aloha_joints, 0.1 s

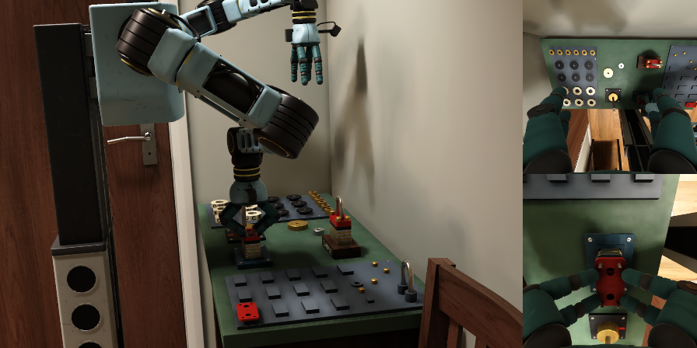R joints 57 15 -106 109 51 -80 -78, 255 15 857, 0 0 -100, -100 -1 0, 24, tips 19 -20 109, 19 21 109, -19 21 109, -19 -20 109. L joints 110 55 -94 108 -75 98 -36, 441 216 1193, 0 0 -100, 0 -100 0, 112, tips 19 66 131, 19 -66 131, -19 -66 131, -19 66 131. Torso joints 813. Base. Camera 99 -1387 1305, 13 97 -21, 99 -14 -5
[1.927, 0.952, -1.640, 1.887, -1.305, 1.715, -0.622, 1.00, 0.019, 0.066, 0.131, 0.019, -0.066, 0.131, -0.019, -0.066, 0.131, -0.019, 0.066, 0.131, 0.991, 0.262, -1.842, 1.907, 0.890, -1.404, -1.365, 0.22, 0.019, -0.020, 0.109, 0.019, 0.021, 0.109, -0.019, 0.021, 0.109, -0.019, -0.020, 0.109, 0.813, 0.000, 0.000, 0.000]

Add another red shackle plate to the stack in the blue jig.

[1.927, 0.951, -1.640, 1.887, -1.305, 1.715, -0.623, 1.00, 0.019, 0.066, 0.131, 0.019, -0.066, 0.131, -0.019, -0.066, 0.131, -0.019, 0.066, 0.131, 1.002, 0.268, -1.834, 1.931, 0.900, -1.420, -1.357, 0.29, 0.019, -0.025, 0.109, 0.019, 0.024, 0.109, -0.019, 0.024, 0.109, -0.019, -0.024, 0.109, 0.813, 0.000, 0.000, 0.000]
